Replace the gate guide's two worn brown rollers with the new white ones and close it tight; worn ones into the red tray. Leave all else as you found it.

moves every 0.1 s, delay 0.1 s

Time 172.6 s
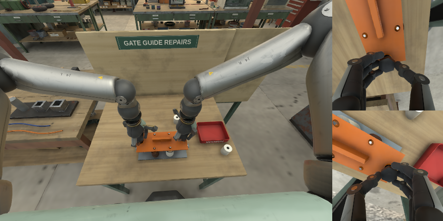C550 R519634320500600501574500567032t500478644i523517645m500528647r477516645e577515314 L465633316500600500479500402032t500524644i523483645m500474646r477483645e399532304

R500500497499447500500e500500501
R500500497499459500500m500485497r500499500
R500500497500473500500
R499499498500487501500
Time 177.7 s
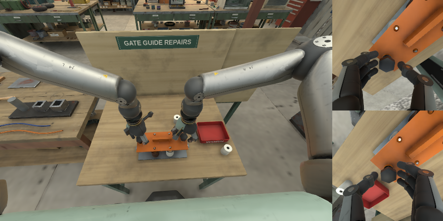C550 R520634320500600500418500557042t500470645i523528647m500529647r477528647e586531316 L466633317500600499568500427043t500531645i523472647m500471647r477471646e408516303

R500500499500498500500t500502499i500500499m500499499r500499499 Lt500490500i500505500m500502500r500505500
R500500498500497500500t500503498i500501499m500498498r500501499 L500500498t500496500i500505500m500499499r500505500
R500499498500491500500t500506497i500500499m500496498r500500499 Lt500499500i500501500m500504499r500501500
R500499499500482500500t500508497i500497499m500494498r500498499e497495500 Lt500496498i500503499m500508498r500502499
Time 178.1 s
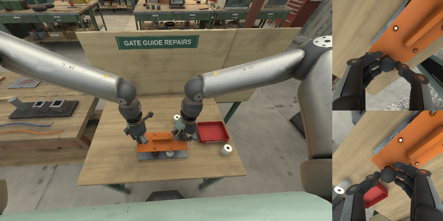C550 R520634320500600500415500552034t500475645i523524646m500527647r477524646e586531316 L466633316500600500568500426034t500524645i523480647m500473647r477480646e408516303

R500499499501466500500t500509497i500495499m500492498r500495499 L499500499500498500500t500492497i500504498m500510498r500503499
R500499499501451500500t500508498m500491499 L499500499500495500500t500491497r500503499
R500499500500444500500e496492500 L500500499500490500500t500491497i500503499m500510498r500503499
R499498500500443500500 L500499499501482500500t500491497r500503499
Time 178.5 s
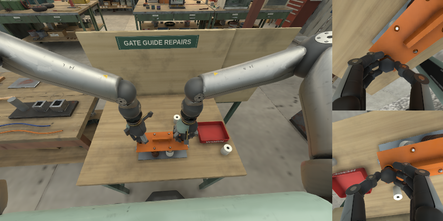C550 R521634320500600500400500497032t500477644i523520645m500526647r477520645e585529316 L466634316500600500572500430032t500523644i523484645m500474647r477482646e408516303

R499499500500442500500t500509498i500499500m500491498r500498500e495489499 L500499499501466500500m500511498
R498499500500443500500 L500500499500453499500i500501500
R498499500500443500500i500499500 L500499499500447499500
R497499499500442501500e494492500 L500499499501446500500
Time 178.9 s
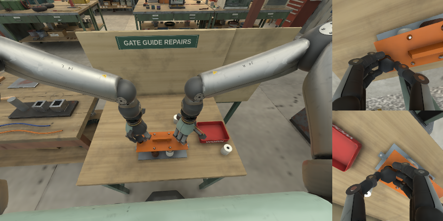C550 R521634320500600500447500415032t500476644i523519645m500526647r477518645e583524315 L466633317500600500599500490031t500523644i523485645m500473647r477482645e405520304

R497499499501442501500 L501500499501446500500
R497499498501443501500 L501500499500446500500
R496499498500443500500e491490500 L501499499500445499500e496509500
R496499497500443500500e489489499 L501499498501446499500
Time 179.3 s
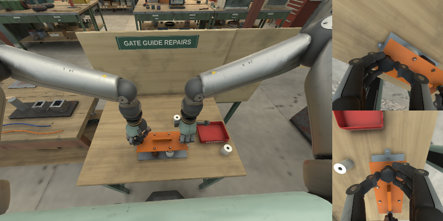C550 R521634321500600500520500402032t500476645i523519645m500526647r477518645e582521315 L465634317499600499581501558031t500522644i523485645m500473647r477482645e404524304

R496499497500442500500e491491500 L501499498501446499500t500493498m500513497
R497499496500441501500e491491499 L501500498501445500500
R497499495500443501500t500510497i500499500m500490498r500499500e493492499 L502500498501446500500
R498499495500443500500m500489498e499502501 L502499499501446499500
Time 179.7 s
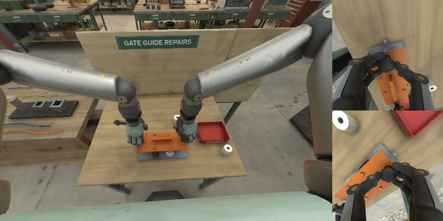C550 R520634321500600500588500453032t500477644i523518645m500527647r477518645e578516314 L465633317499600499511501599031t500522644i523485645m500473647r477483645e402527304

R498499495500443500500 L502499499501446499500
R499500495499442501500i500499500m500487497r500498499 L502499499501444500500
R500500495499441501500e501503501 L503500499502444500500e499508502
R500500496500444500500e502505502 L503500499502445500500e501503502
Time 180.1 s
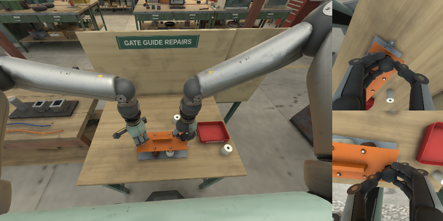C550 R520634321500600500593500537032t500479644i523517645m500528647r477518645e577515314 L465633317500600499435501576031t500523644i523485645m500473647r477483645e400531304

R501500496500458500500e499501501 L503499500501446500500e503496501
R501500497500473500500e498496499 L502499500501445500500
R500498497500487501500 L502500500501444500500t500491497r500500501e501505501
R500495498 L502500501501446500500m500511498r500501500e500503501
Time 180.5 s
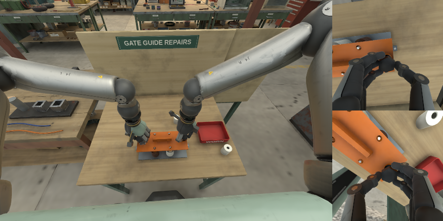C550 R519633320500600501560499580032t500479644i523517645m500528647r477518645e577515314 L465633316500600499400500503031t500523644i523485645m500474647r477484645e399531304

R501496498499500500500 L502499501501445500500e504495501
L501500500501447500500
L501500500501460500500e499501500
L501500500501474500500
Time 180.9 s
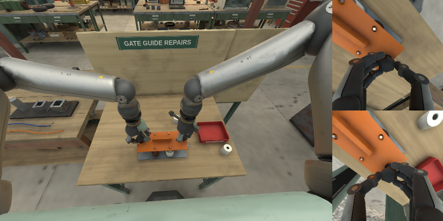C550 R520633320500600500559500581032t500479644i523517645m500528647r477518645e577514314 L465633316500600499427500431031t500523644i523485645m500474647r477484645e399532305

L500498500501487500500
L500496500
L500496500
L500497500500500500500
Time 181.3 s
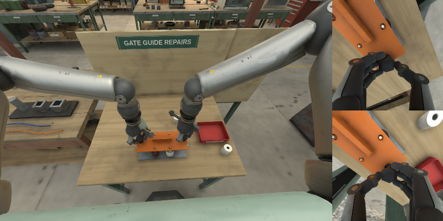C550 R520632320500600500559500581032t500479644i523517645m500528647r477518645e577514313 L465632316500600500440500420031t500523644i523485645m500474648r477484645e399531304

hold
hold
R506490496500512500500 L494490499500512500500
R513483492500525500500 L487483499500526500500
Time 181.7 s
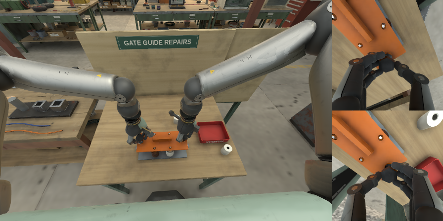C550 R520632320500600500561500579032t500479644i523517645m500528647r477518645e577514313 L465632316500600500439500421031t500523644i523485645m500474648r477484645e399531304

R520489488500538500500 L480489498500539500500
R525500487500547500500 L476501497500547500500e483496488
R525509487500552500500e529519496 L475510499499552500500e484498489
R523513489500552500500e527526497 L478515499499552500500e489502492
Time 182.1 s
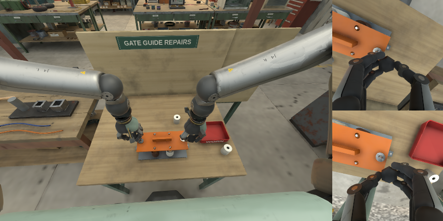C550 R529629315499600500596500529032t500479644i523517645m500528647r477518645e588514310 L455629316500600500404500472031t500523644i523485645m500474648r477484645e392527299

R519519491500552500500t500507498m500486496 L483520499500552501500e493507497
R515524492499552500500e516533501 L488524499500552500500e497510500
R512527493499552499500e515538502 L490526498499552500500e500510503
R510527494500552499500e511533501 L491526499500552500500e499513503
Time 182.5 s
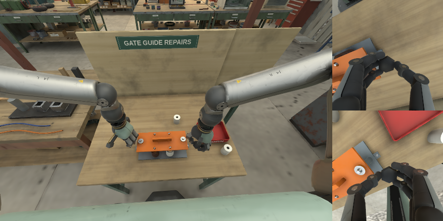C550 R537640311500600500583500445032t500478645i523517645m500527647r477518645e600530309 L448640316500600499417500556031t500523644i523485645m500474648r477484645e388530297

R510528494501552500500e508527500 L491527498500553500500e496522501
R509527494501550500500e507524499 L491526498500551500500e492525499
R507523495500543500500e506520499 L492522498500544500500e493522498
R506517496500535500500 L494517499500535500500e496515499
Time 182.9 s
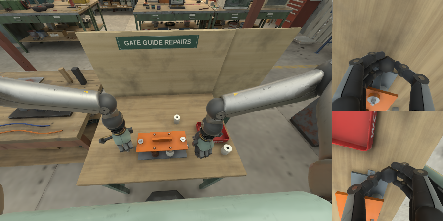C550 R541651309500600500531500405032t500478645i523517645m500527647r477518645e603539309 L445651316500600500470500595031t500523644i523485645m500474648r477484645e386538297

R504509497500520500500 L497509499500520500500
hold
L500499499
R500499499500500500500
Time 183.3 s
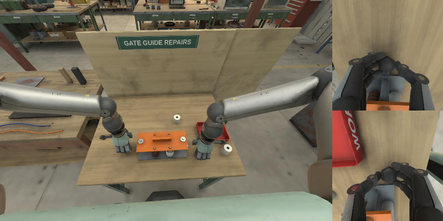C550 R542655309500600500507500400032t500478645i523517645m500527647r477518645e604543308 L443654316500600500494500600031t500523644i523485645m500474648r477484645e385542297

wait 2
R499503499 L500503499t500492498m500512497r500502499
R500507499 L500508499
R500509499 L500510499
R500508499 L500508499
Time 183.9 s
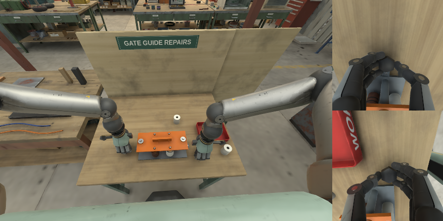C550 R542657309500600500506500400032t500478645i523517645m500527647r477518645e604545309 L443656316500600500494500600031t500523644i523485645m500474648r477484645e385543297

R500505499 L500504499500501500500
hold
hold
R500499499t500506498m500490498 Lt500494499m500508498r500501500
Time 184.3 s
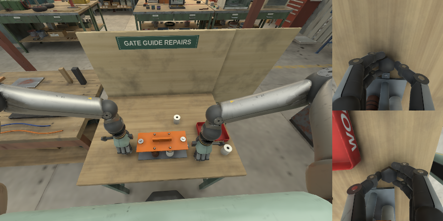C550 R542659309500600500507500400032t500478645i523517645m500527647r477518645e603546309 L443658316500600500495500600031t500523644i523485645m500474647r477484645e386544297

Rt500502499m500497499r500499500 L500500498t500498500m500503500
Rt500499500m500501500r500501500 Lt500501500m500499500r500499500
Ri500501500 Li500499500
Rt500499500i500502500m500501500r500502500 L500500499i500498500m500499500r500498500
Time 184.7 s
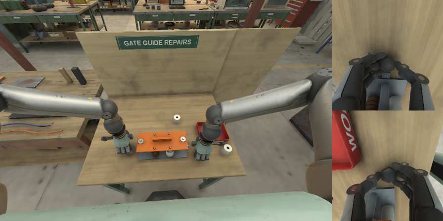C550 R542659309500600500507500400034t500477645i523517645m500528647r477518645e603546309 L444658316500600500495500600034t500525645i523485645m500473648r477484645e386544297

R500496499t500499500 L500497499t500501500m500499500r500498500
R500484499t500497500i500504500m500503500r500504500 L501485499t500503500i500496500m500497500r500496500
R501469499t500493500i500509501m500506500r500508501 L502471499t500506500i500492501m500496500r500492501
R505457498t500490500i500513501m500508499r500512501 L509459499t500505500i500490501m500498499r500492501
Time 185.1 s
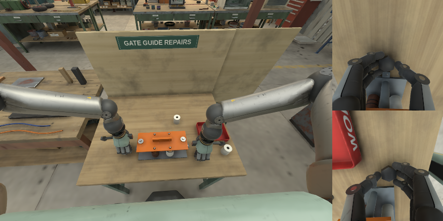C550 R542656309500600500507500400037t500475645i523519645m500530647r477520645e604544308 L444656316500600500495500600036t500526645i523483645m500471648r477482645e385543297

R509452497t500490500i500512501m500507499r500512501e514468485 L517453500499499500500t500502500i500492501m500501499r500493501e509471503
R509459497i500509501m500504500 L528454501498500500500i500495501m500502499r500496501e520471509
R508473498m500501500 L536462502497500500500m500502500e528477514
R504486499m500498500r500502500 L545474503497500500500
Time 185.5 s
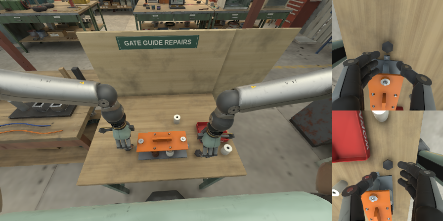C550 R545637308500600501507501400054t500466645i523532646m500537646r477532646e610532303 L451637317500600499495501600041t500530645i523474646m500470647r477473646e389531298

L551485503497500500500i500499500
L554493502
L554496502498500500500
Rm500499500 L553500501498500500500e550501516
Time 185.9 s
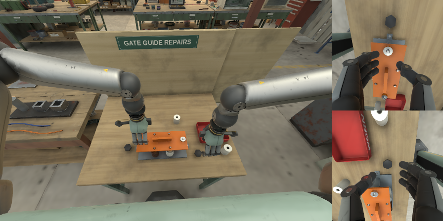C550 R546634308500600500507500400054t500464645i523535647m500536646r477534646e611530301 L472629318500600494495506600040t500530645i523472647m500472647r477473647e406527306

L549505500498500499500
L534513500
L515520500
L502519500
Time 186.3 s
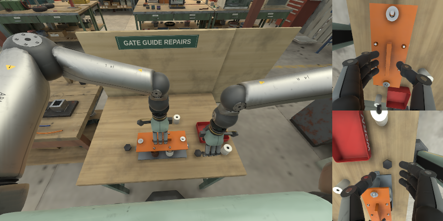C550 R546634308500600500507500400054t500464645i523535647m500535647r477534646e610530301 L492632318500600491495509599040t500530645i523472647m500472647r477473647e425530313

R498499499 L498514499
L498506499
hold
L500499499
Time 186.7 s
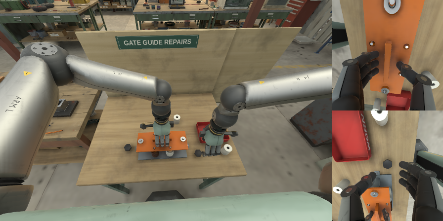C550 R546634308500600500507500400054t500464645i523535647m500535647r477534646e611530301 L493638318501600491495509599040t500530645i523472647m500472647r477473647e427534313

hold
hold
hold
hold
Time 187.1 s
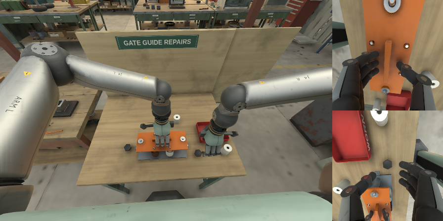C550 R546634308500600500507500400054t500464645i523535647m500535647r477534646e611530301 L493638318501600491495509599040t500530645i523472647m500472647r477473647e427534313

R499499499
L498499498
R498499499
hold
hold
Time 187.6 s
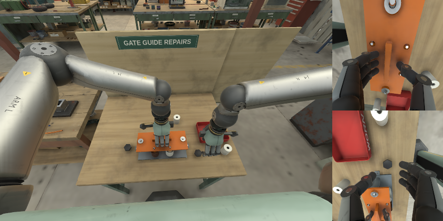C550 R546634308500600500507500400054t500464645i523535647m500535647r477534646e611530301 L493638318501600491495509600040t500530645i523472647m500472647r477473647e427534313

hold
L498499499t500498500i500502500m500502500r500502500
L497498498t500495500i500505500m500506500r500505500
hold
Lt500495500i500505500m500506500r500505500
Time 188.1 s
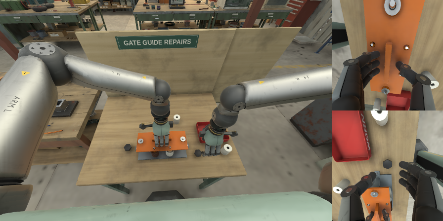C550 R546634308500600500507500400054t500464645i523535647m500535647r477534646e611530301 L492638318501600491495509600032t500526645i523476646m500476647r477476647e426534313

Lt500495500i500505500m500506500r500505500
Lt500495500i500505500m500506500r500505500
Lt500495500i500505500m500506500r500505500
Lt500495500i500505500m500506500r500505500
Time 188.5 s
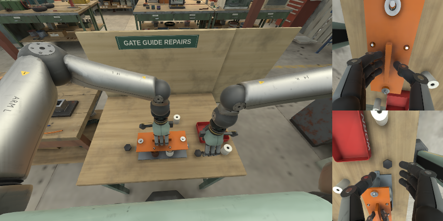C550 R546634308500600500507500400054t500464645i523535647m500535647r477534646e611530301 L492638318501600491495509600022t500522645i523481647m500482647r477481647e426534313

Lt500495500i500505500m500506500r500505500
Lt500495500i500505500m500506500r500505500
Lt500495500i500505500m500506500r500505500
Lt500495500i500505500m500501499r500505500
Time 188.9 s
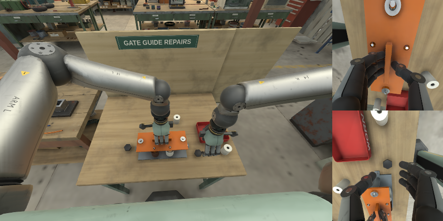C550 R546634308500600500507500400054t500464645i523535647m500535647r477534646e611530301 L492638318501600491495509599011t500516645i523486647m500488647r477487647e426534313

Lt500498500i500505500m500500499r500505500
Lt500496498i500502499m500505498r500502499
Lt500487494i500506497m500511497r500506497
Lt500479489i500511495m500515495r500511495
Lt500477488i500512494m500515494r500512494
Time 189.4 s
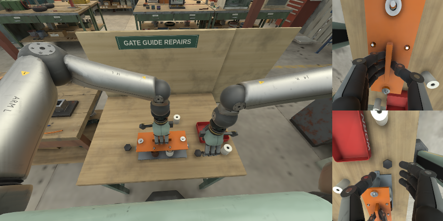C550 R546634308500600500507500400054t500464645i523535647m500535647r477534646e611530301 L492638318501600491495509599006t500514644i523489646m500489647r477489647e426534313

Li500512495r500512495
L499498500
L499492500
L499485499500499500500
L499479499
L498478501
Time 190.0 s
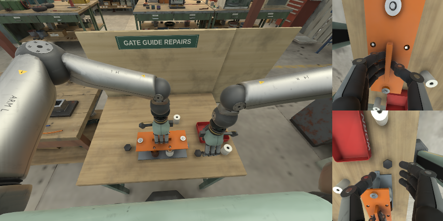C550 R546634308500600500507500400054t500464645i523535647m500535647r477534646e611530301 L492635318500600491494509599006t500513644i523489646m500490647r477489646e426532313

L491477512
L483481523
R499499499 L478490530
L476497532
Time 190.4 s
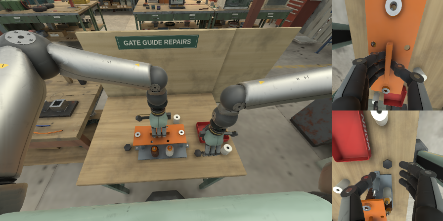C550 R546634308500600500507500400054t500464645i523535647m500535647r477534646e610530301 L489627324500600491494509599006t500513644i523489646m500490647r477490646e422527311

L475499533e495499499
L475500533e497498499
L475500533e500500500
L476500533e502502501
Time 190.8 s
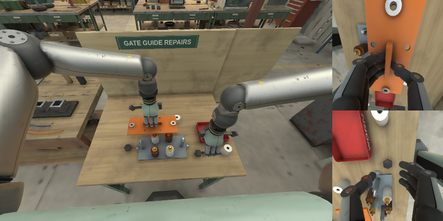C550 R546634308500600500507500400054t500464645i523535647m500535647r477534646e611530301 L478628338501600491494509599006t500513644i523489646m500490647r477489646e419527310

L477505532e504504502
L480513526
L488525515
L495534504
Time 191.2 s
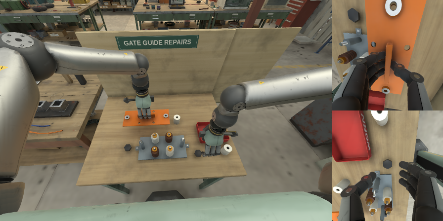C550 R546634308500600500507500400054t500464645i523535647m500535647r477534646e611530301 L468633354501600491494509599006t500513644i523489646m500490647r477490646e420531311

L499539498
L500535498
L500528498
L499518498
